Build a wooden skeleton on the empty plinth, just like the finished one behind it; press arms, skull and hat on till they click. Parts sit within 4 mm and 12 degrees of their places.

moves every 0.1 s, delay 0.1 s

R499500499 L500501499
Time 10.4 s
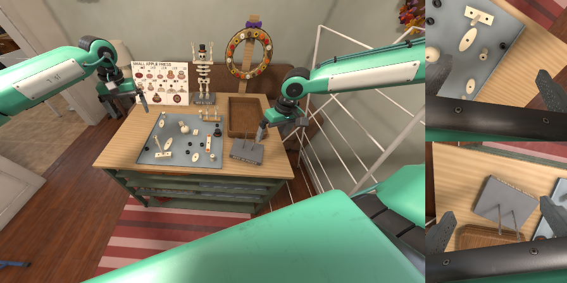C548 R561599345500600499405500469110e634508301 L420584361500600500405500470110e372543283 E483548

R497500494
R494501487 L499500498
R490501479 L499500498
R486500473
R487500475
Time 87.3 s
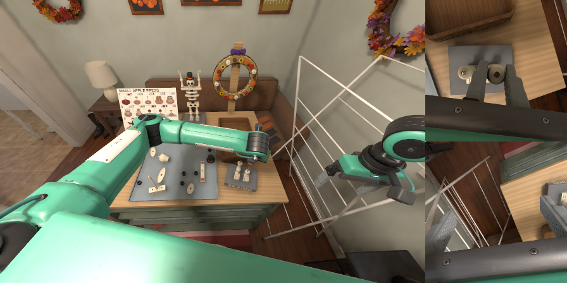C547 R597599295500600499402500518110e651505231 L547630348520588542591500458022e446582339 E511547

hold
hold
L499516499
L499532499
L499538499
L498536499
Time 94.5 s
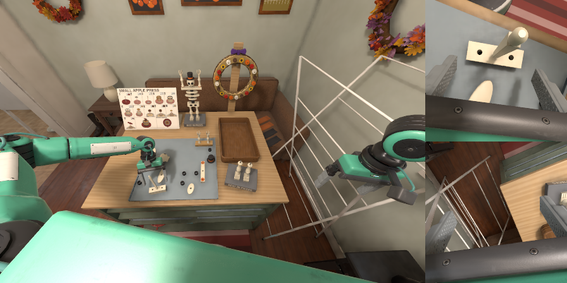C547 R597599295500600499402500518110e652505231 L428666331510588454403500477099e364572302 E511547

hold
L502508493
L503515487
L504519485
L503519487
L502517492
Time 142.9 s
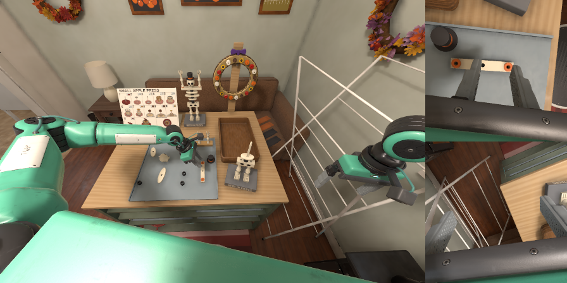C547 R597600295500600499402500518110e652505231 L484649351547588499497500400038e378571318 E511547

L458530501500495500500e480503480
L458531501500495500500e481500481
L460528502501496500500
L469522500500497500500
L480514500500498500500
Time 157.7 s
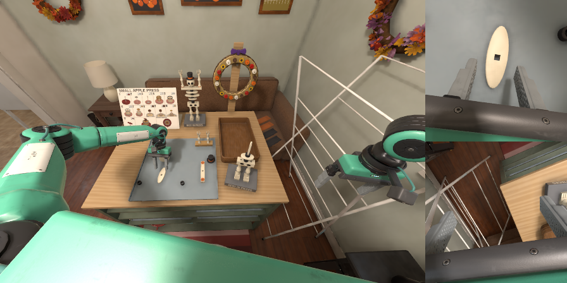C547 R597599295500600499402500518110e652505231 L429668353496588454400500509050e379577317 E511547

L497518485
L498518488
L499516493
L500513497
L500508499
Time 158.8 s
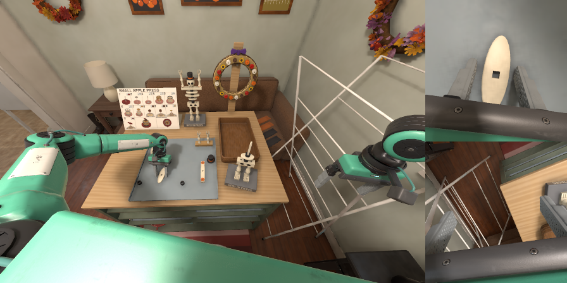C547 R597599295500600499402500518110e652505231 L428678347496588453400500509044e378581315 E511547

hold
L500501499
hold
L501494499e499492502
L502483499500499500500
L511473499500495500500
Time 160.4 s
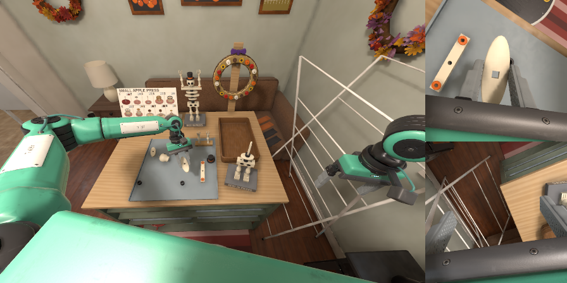C547 R597599295500600499402500518110e651505231 L469644345520588458410499456033e382571321 E511547

L543471497500483500500
L543472496500484500500
L542472496500484499500e518487513
L542471497501483499500
L543470497501483500500
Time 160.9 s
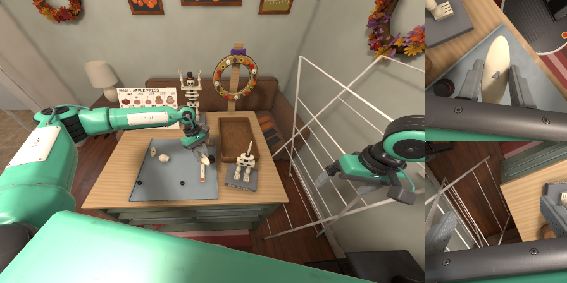C547 R597599295500600499402500518110e651505231 L492628344532588466428500431033e390567327 E511547

L542471497500484500500
L543471497500484499500
L542471497500484499500
L542470497500483499500e529478513
L541471497500483500500
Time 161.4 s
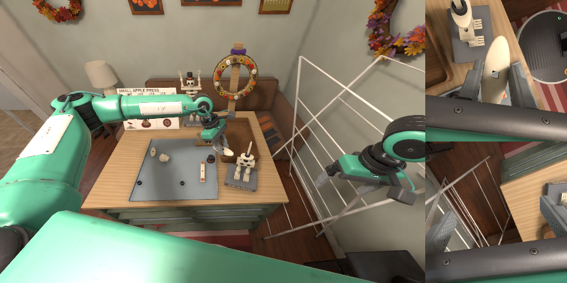C547 R597600295500600499402500518110e651505231 L513613343540588476449500414033e402560334 E511547

L540472497500484500500
L534476498501486499500
L524483498501490499500
L512491498500494500500
L503496499
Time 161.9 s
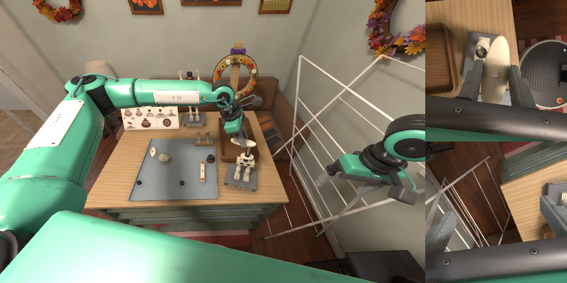C547 R597599295500600499402500518110e651505231 L533599342545588488474500403033e416549339 E511547

hold
hold
L499501499
hold
hold
L498501499
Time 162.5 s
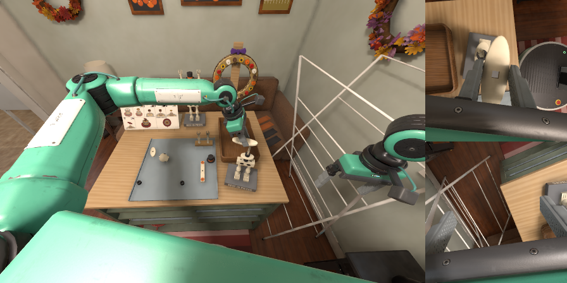C547 R597599295500600499402500518110e651505231 L534598342545589489476500403033e418548339 E511547

hold
hold
hold
L505501502
L513502505
L516502507
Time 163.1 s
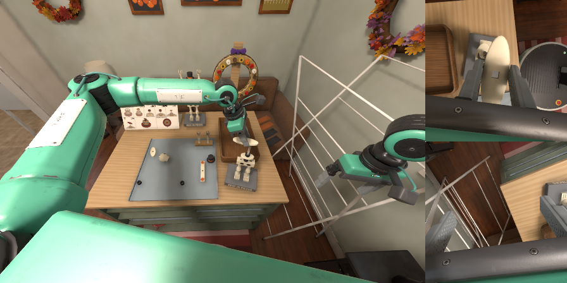C547 R597599295500600499402500518110e651505231 L535598343545589489476500403033e419548340 E511547

L515502507
L511503505
L506504502
L501506501
L499507500
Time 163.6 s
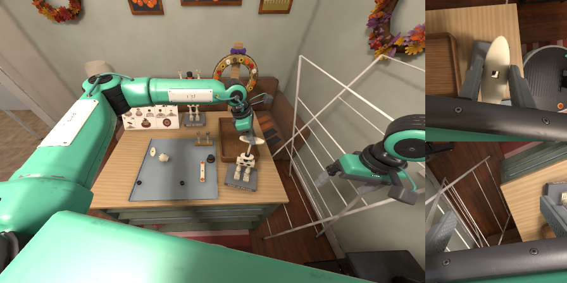C547 R597599295500600499402500518110e651505231 L542600346545589489476500403033e426550341 E511547

L499509499
L499510499
L499511499
L499511499
L498507499
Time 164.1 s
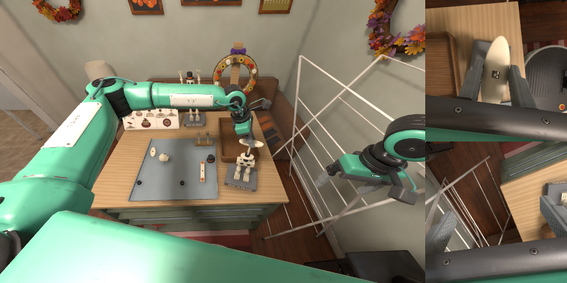C547 R597599295500600499402500518110e651505231 L542605347545589489476500403033e426552341 E511547

hold
hold
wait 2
L499514499
L499528499
L499534499
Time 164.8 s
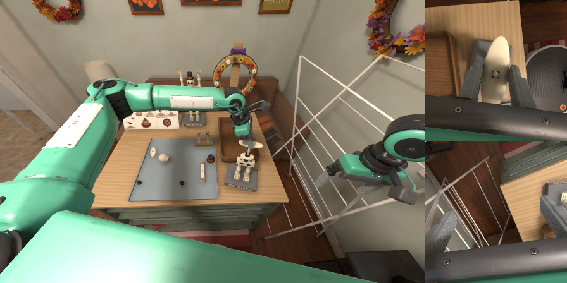C547 R597599295500600499402500518110e651505231 L542608347545589489476500403033e426554341 E511547

L499532500e503511500
L498523499e503507500
L499511499
L498505499
hold
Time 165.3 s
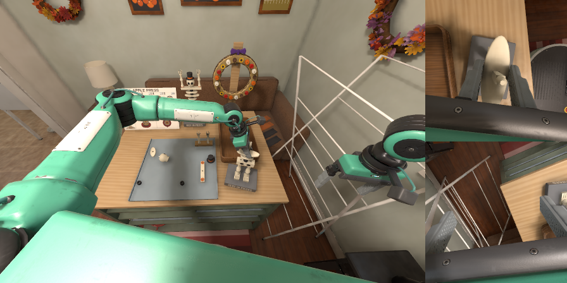C547 R597599295500600499402500518110e651505231 L542622346545588489476500403033e427561341 E511547

hold
hold
L499502499500500500510
L499502499501500500508
hold
hold
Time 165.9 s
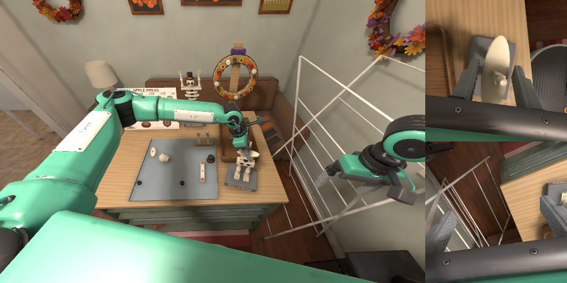C547 R597599295500600499402500518110e651505231 L542622347545588489476500403041e427561341 E511547

L498500499
hold
hold
hold
L493489501
L486478502
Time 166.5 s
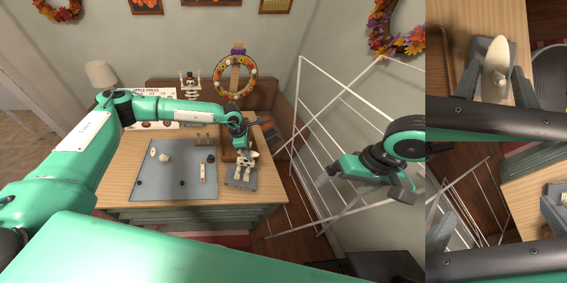C547 R597599295500600499402500518110e651505231 L542622347545588489476500403041e427561341 E511547

L477473502
L469476502
L461495500499499500500
L457517497
L456529495
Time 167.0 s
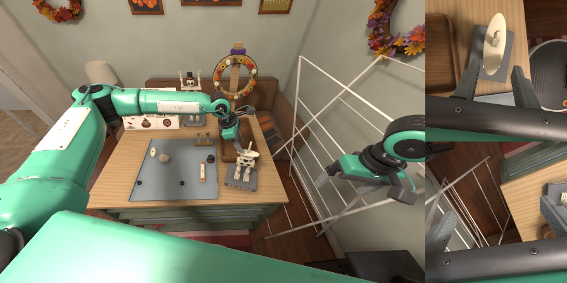C547 R597599295500600499402500518110e651505231 L529612348545588489477500403041e413556339 E511547

L456533494500499500500e463510485
L457534494
L458533494
L457533494500499500500
L457533494500499500497
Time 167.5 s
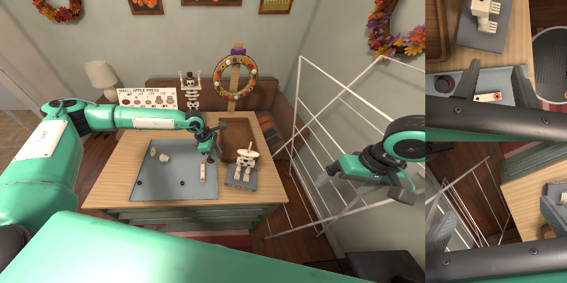C547 R597599295500600499402500518110e651505231 L506629345546588490478500402041e393564329 E511547

L458534495500499500500
L458534494e471506478
L457534494500499500500
L458532495
L459533494500499500500
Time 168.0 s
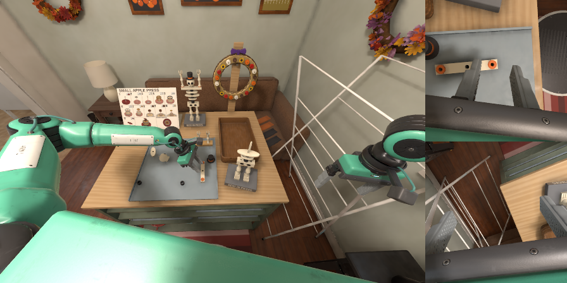C547 R597599295500600499402500518110e652505231 L483647342546588491480500402038e376569317 E511547

L458534494
L459533494500499501500
L461531495
L470524496500499500500e488499486
L480516497
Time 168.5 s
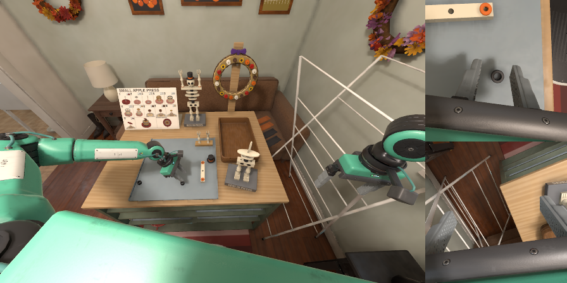C547 R597599295500600499402500518110e652505231 L464663339546588491482500402038e365573304 E511547

L490508498
hold
hold
hold
hold
hold
